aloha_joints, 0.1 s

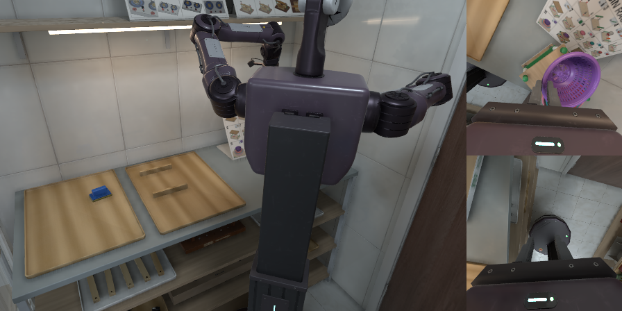R joints 95 36 -115 125 -69 -10 23, 339 -123 162, 0 -1 -100, -45 -89 0, 42. L joints 126 32 -118 91 -74 22 45, 570 165 396, 20 -4 -98, 95 -22 21, 11. Torso joints 856. Base. Camera -780 -20 823, 85 22 -48, 26 -96 2
[2.205, 0.556, -2.053, 1.589, -1.283, 0.376, 0.778, 0.10, 1.657, 0.630, -2.014, 2.175, -1.210, -0.170, 0.395, 0.38, 0.856, 0.000, 0.000, 0.000]

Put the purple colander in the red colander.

[2.186, 0.466, -2.044, 1.503, -1.256, 0.416, 0.693, 0.00, 1.656, 0.630, -2.015, 2.174, -1.209, -0.171, 0.395, 0.38, 0.857, 0.000, 0.000, 0.000]
